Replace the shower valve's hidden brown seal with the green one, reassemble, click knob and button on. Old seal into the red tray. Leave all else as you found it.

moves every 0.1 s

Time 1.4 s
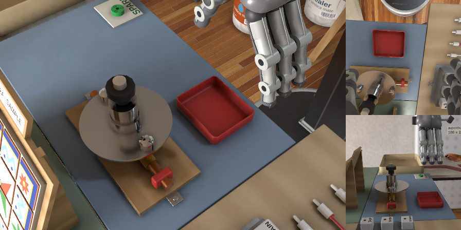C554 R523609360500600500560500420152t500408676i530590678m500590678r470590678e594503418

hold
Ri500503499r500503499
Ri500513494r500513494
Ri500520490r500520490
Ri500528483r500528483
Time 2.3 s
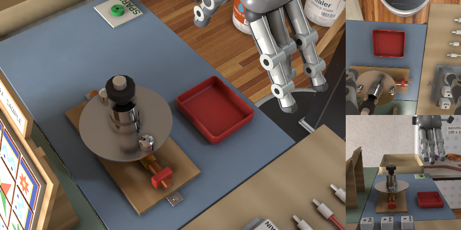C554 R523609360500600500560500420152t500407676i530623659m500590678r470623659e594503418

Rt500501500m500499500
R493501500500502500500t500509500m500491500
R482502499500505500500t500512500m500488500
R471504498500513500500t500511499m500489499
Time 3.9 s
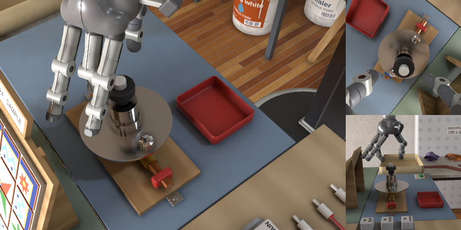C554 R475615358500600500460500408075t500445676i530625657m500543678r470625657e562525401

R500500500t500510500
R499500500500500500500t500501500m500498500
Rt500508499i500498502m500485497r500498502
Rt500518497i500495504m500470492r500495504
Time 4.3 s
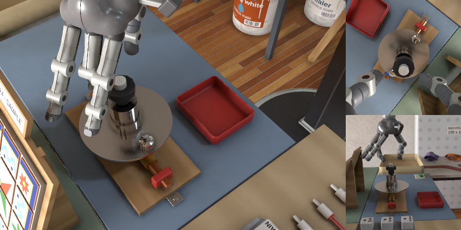C554 R475615358500600500460500408058t500452676i530624658m500534677r470624658e561525401

R501500500t500505500i500500499m500503500r500500499
R501502500t500501501i500502498m500513503r500502498
R500513499
R499524498t500504500m500497501
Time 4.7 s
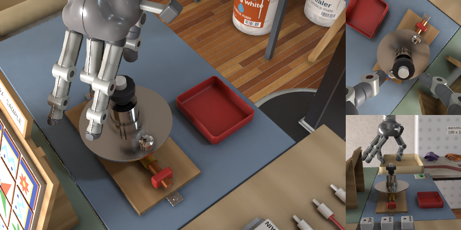C554 R475619358500600500460500408059t500457676i530625657m500539678r470625657e561525401

R500528499t500512500m500489500
R500524500t500512500
R501513500t500506500m500495500
R501505500t500504499i500499501m500490498r500499501
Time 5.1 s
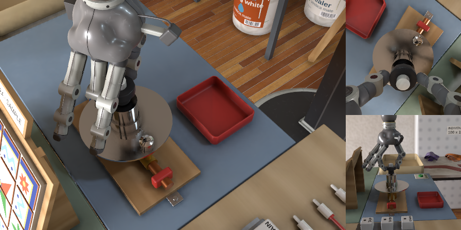C554 R475626358500600500460500408044t500465676i530625657m500532678r470625657e559527400

Rt500517495i500494505m500470490r500494505
R500503500t500529489i500493506m500455479r500493506
Rt500532487i500492506m500451475r500492506
Rt500533487i500492506m500451475r500492506
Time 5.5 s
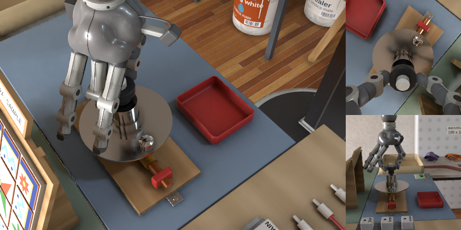C554 R475627358500600500460500408041t500466675i530617663m500530678r470617663e559527400

Ri500492506r500492506
Rt500532488i500492505r500492505
R500501500i500492505r500492505
R500498500i500492505r500492505
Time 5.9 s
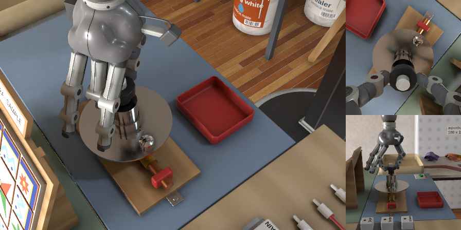C554 R475627358500600500460500408041t500466675i530607670m500531678r470607670e559527400

R500494500i500492505r500492505
R500490500i500492505r500492505
R500486500i500493504r500493504
R501487500
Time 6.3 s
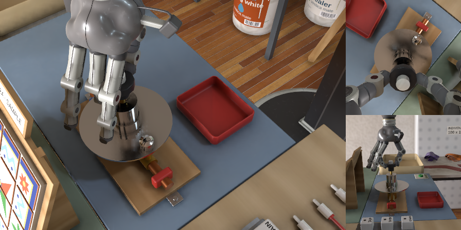C554 R475623358500600500460500408041t500466675i530598675m500530678r470598675e560526400

R500490501
R498491506500502500500
R495494513500506500500
R489505523500515500500
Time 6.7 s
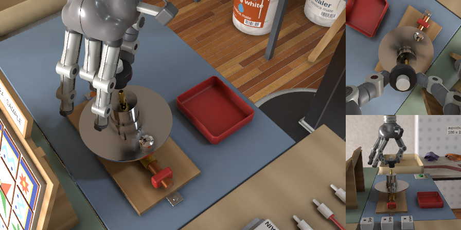C554 R474620362500600500454500411041t500466675i530597676m500531678r470597676e560525401

R483518532500523500500
R477528537500529500500
R472533540500533500500
R471535538500534500500
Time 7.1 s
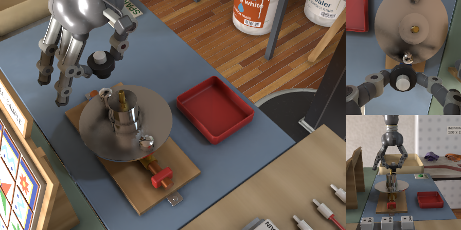C554 R463633378500600500419501442041t500466675i530597676m500530678r470597676e554530403

R471534537500534500500
R473534538500534501500
R474534541500533501500
R473533541500533501500
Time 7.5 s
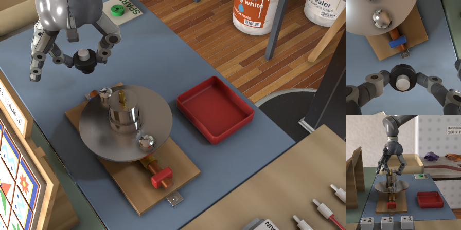C554 R451648396501600501400501491041t500466675i530597676m500530678r470597676e543542405

R472532539500531501500
R478530529499523501500
R485527518499513501500
R493519509500506501500
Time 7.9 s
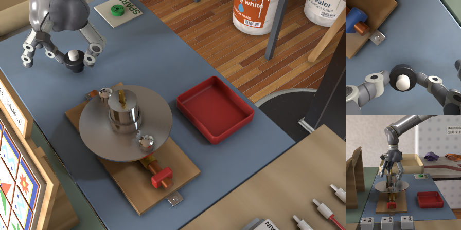C554 R442661407501600500402501521041t500466675i530597676m500530678r470597676e534555409

R498512502
R500505500
R501503499
hold
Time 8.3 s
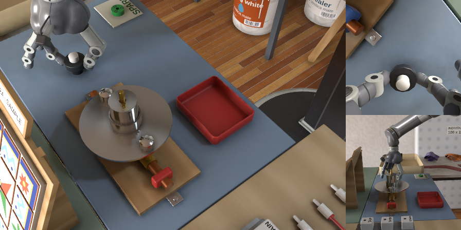C554 R442662407500600500402500522041t500466675i530597676m500530678r470597676e533556409

hold
R500502499t500517495m500473491
R500501500t500499500m500499500
Rt500499500m500501500
R501501499t500498500m500502500
Rt500497500m500503500
Rt500494500i500508496m500507500r500508496
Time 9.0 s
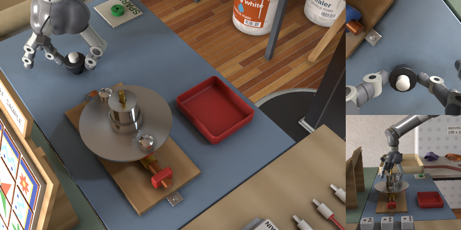C554 R442662407500600500402500522049t500462675i530597676m500534678r470597676e533556409

R500497500t500494500i500516491m500507500r500516491
R500490500t500504500i500526482m500496500r500526482
R501477497t500510500m500495500
R503465492t500500501m500499500
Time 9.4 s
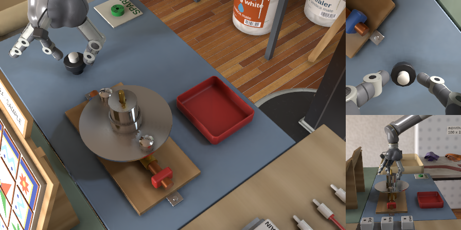C554 R442655406500600500402500522046t500465675i530621660m500534678r470621660e535554409

R507457482500499500500t500508499i500503497m500487497r500503497
R512457471500497500500t500503500i500503497m500497500r500503497
R519462462501497500500t500505500m500496500r500502498
R526467457501497499500t500506499i500503497m500492499r500503497
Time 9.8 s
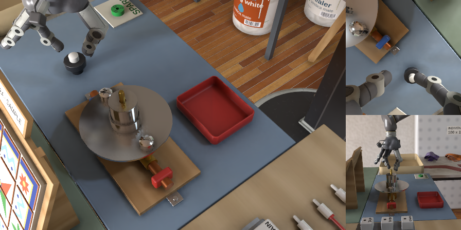C554 R449638393499600500402499518037t500468675i530621660m500529677r470621660e542543405

R532471457500497499500t500517495i500499500m500474491r500499500e528476480
R535473458500497499500t500504499i500503497m500494499r500503497
R536475457500497499500t500496502i500503497m500509503
R535478455500497500500t500492503i500507494r500505496
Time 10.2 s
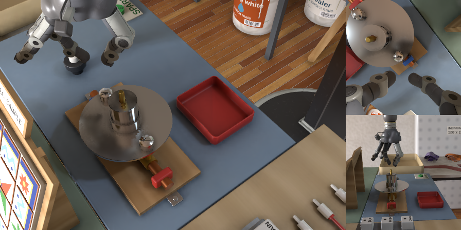C554 R464626373499600500401499514026t500473675i530618663m500522677r470619662e555532397

R533484453500496500500r500505496
R532490451500496499500i500505496r500505496
R530502452500497499500i500503497
R528514457500497499500r500502498
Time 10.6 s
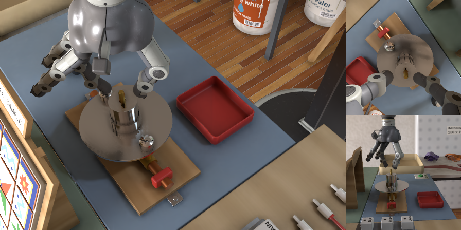C554 R478624352499600500400499508035t500470676i530623658m500528678r470624658e565528390

R523526467500497499500
R518533478500498500500
R511530490
R506521498
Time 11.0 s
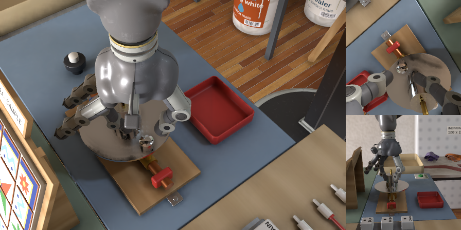C554 R485637344500600501400500506035t500470676i530624657m500528678r470624657e567530384

R503511501
R501504501
hold
hold
R499508501
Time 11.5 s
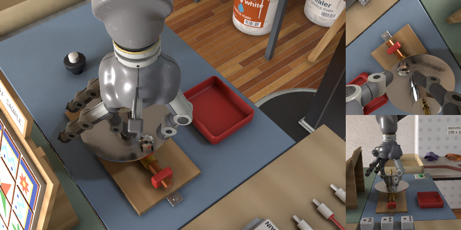C554 R485639344500600500400500506035t500470676i530624657m500528678r470625657e567531384

R499517501
R499520500
R499516500
R500509500
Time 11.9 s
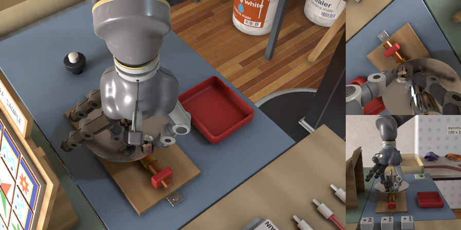C554 R485646344500600500400500506035t500470676i530624657m500528678r470625657e565534383

hold
R501502500
R501502500500500499500m500502501
hold
hold
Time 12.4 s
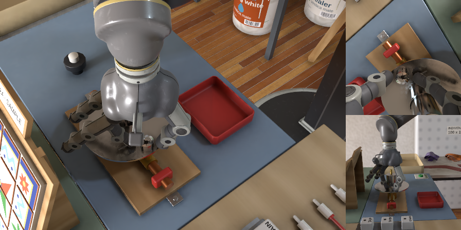C554 R485646344500600500400500506034t500470676i530624657m500527677r470625657e565534383

R500500500t500504500m500498501
R500498500t500511500m500490501
Rt500504499i500499501m500495499r500499501
Rt500506498i500495505m500492497r500495504
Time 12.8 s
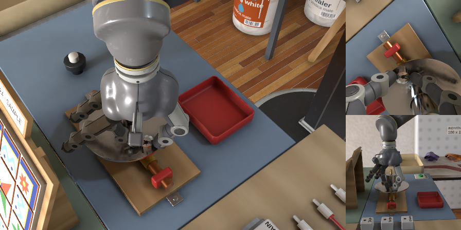C554 R485646344500600500400500506023t500475676i530624657m500521678r470624657e565534383

Rt500505498i500493506m500493497r500493506
R500499501500497500500t500508498i500493506m500491498r500492506
R500499501500480500500t500508498i500495504m500491498r500492506
R500499500500463500500t500509498i500495504m500490497r500493505
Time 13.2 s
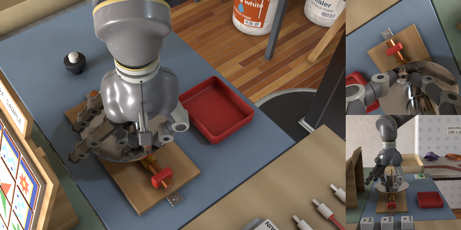C554 R485646344500600500401500485020t500476675i530617664m500520677r470615665e564533384

R499499500500457500500i500495503m500488496r500492505
R500500500500458500500t500510497i500496503r500493505
R500500500500474500500i500496503m500487495r500493504
Rt500508497i500496503m500490496r500496502
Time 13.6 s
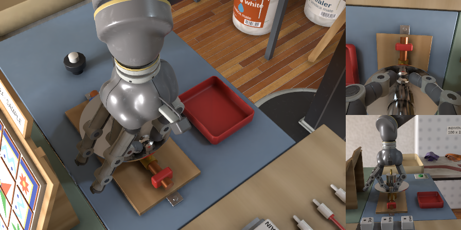C554 R485646344500600500420500440019t500477676i530611668m500519677r470606670e562532388

R499499500t500503499i500499500m500496499r500501499
R499499502t500499500i500502498m500501500r500505497
R495499508t500498500m500502500
R493500515500500500500t500497500m500503500
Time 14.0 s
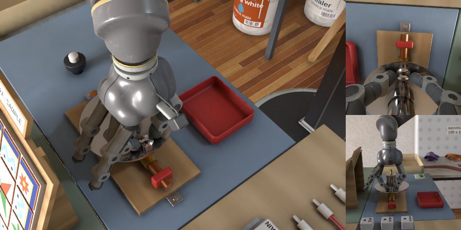C554 R484646346500600500420500440023t500475676i530612667m500521677r470609668e561532389

R504501517
R515500514i500506496m500503500r500507495
R513499502i500508494r500510493
R506500489
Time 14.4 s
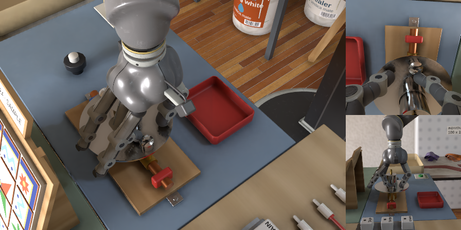C554 R487646351499600500419500441032t500473676i530618662m500528678r470617663e563529392

R507501483m500496499
R512500483m500495499
R518500487m500492499
R515501490m500487498
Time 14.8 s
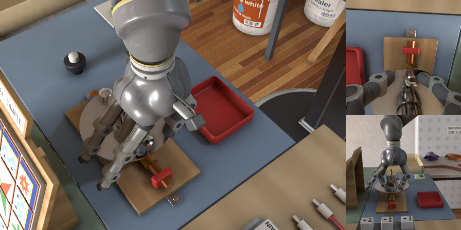C554 R491645344499600500420500440038t500473676i530620661m500534680r470619661e565529389

R493502484m500484497
R471501478m500485496
R474501488i500501499m500496499r500501499
R490501505i500502498m500503501r500503498
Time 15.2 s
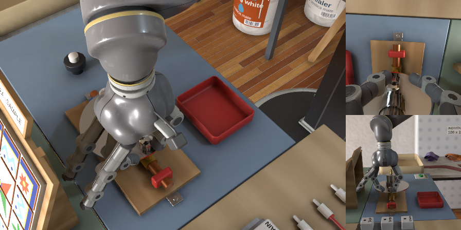C554 R484646338501600500420501440029t500468677i530621660m500520677r470620661e560536385

R492500515i500502498m500505502
R487501517t500506499m500504501
R482501513t500508498m500503500
R486501510t500511498
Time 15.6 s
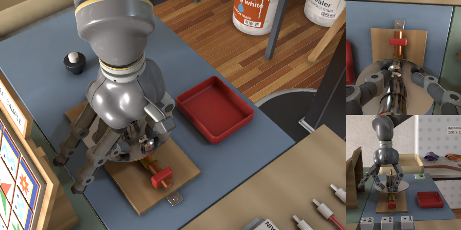C554 R479646345501600500420501441036t500466677i530622659m500525678r470622659e558536388

R509501515t500513497m500501500
R530500521t500511497e522472510
R526498511e518481504
R510499494t500498501i500501499r500501499
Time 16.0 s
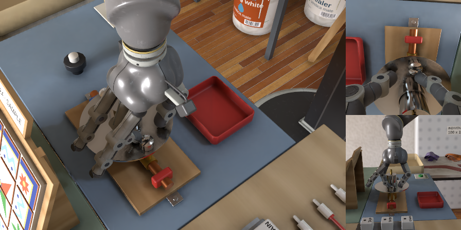C554 R487645351499600500419499441030t500477674i530622659m500531679r470622659e563529391

R506502485t500495501m500494498
R511500484m500493498
R517500488t500497501m500491498
R514501490m500486498
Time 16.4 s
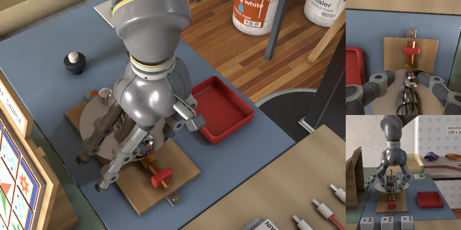C554 R491645344500600500420500440038t500473676i530623658m500534679r470623658e565529389

R492501484m500484497
R471500478m500485496
R474501489m500496499
R490501506i500501500m500504501r500501499
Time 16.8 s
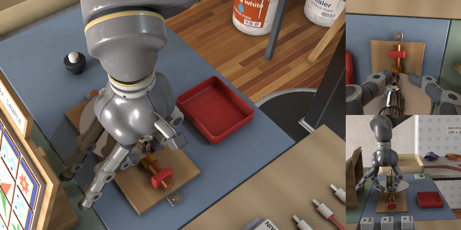C554 R484645338501600501420501440028t500468677i530623657m500520676r470623658e561536385

R492500516m500506502
R487501517t500505499
R482501512t500507498
R485501509t500511498
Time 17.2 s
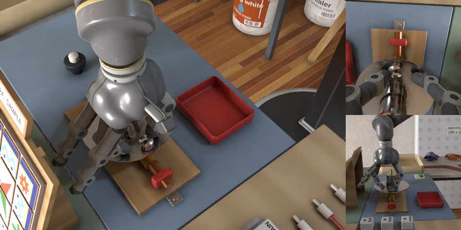C554 R480645345501600501420501441036t500465677i530624657m500525678r470624657e559536387

R508501515t500512497
R530500522t500511497
R526498512t500504499
R510499494t500498501
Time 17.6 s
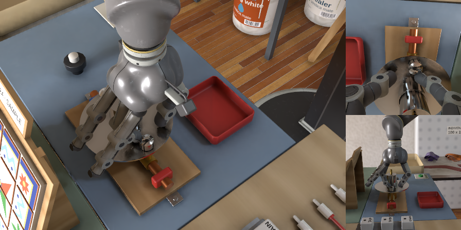C554 R487645351499600500419499441031t500476675i530624657m500530679r470624657e563529391

R506502484t500496501
R511500484m500494498
R517500488m500491498
R514500490m500487497
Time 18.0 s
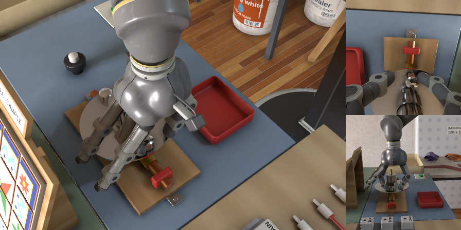C554 R491646344500600500420500440038t500473675i530624657m500534680r470624657e565529389

R492500484m500484496
R471500478m500486496
R474501489m500496499
R490501506m500503501
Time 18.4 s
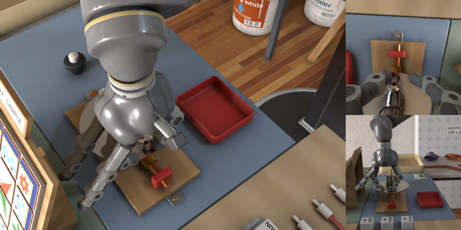C554 R484645338501600501420501440029t500468676i530624657m500520676r470624657e560536385

R492499515m500505502
R487500516t500506499
R483500512t500508499m500503501
R484501508t500511498
